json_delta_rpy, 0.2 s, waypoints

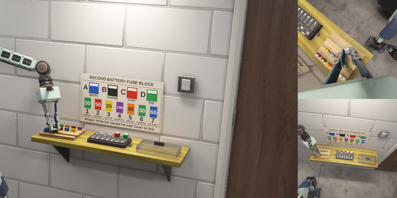R 331 -295 785, -34 -30 -89, -67 74 1, 20. Base. Camera -1355 -839 1355, 97 6 -23, 8 -100 6

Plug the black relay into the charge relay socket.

{"arm": {"position": {"x": 0.0, "y": 0.0, "z": 6.0}, "rotation": {"roll": 0.0, "pitch": -0.1, "yaw": 0.0}, "grip": 0.00}, "base": {"forward": 0.0, "left": 0.1, "turn_left": 0.0}}
